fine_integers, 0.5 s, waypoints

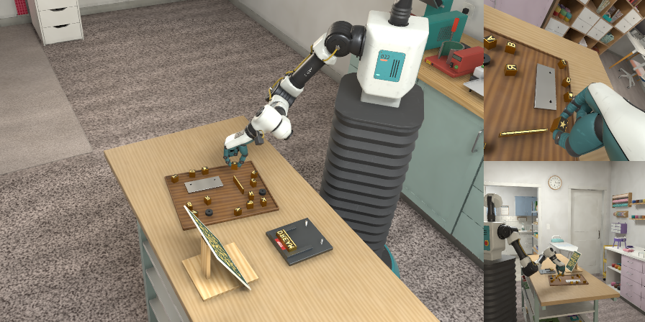R 336 -464 83, 1 1 -100, 16 -99 0, 7, tips 15 31 124, 15 61 125, 6 45 63, -11 42 56, -22 42 51. Base. Camera 1722 -100 1204, -77 -19 -61, -27 96 4
33567,-46372,8345,-31260,-2534,-88,748,1539,3072,12372,1543,6137,12496,648,4503,6278,-1054,4227,5632,-2205,4196,5112,0,0,0

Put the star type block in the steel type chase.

33617,-46347,8367,-31267,-2529,-57,0,1798,5579,11394,2012,3575,11392,644,4511,6278,-1073,4247,5599,-2165,4200,5124,563,480,2103
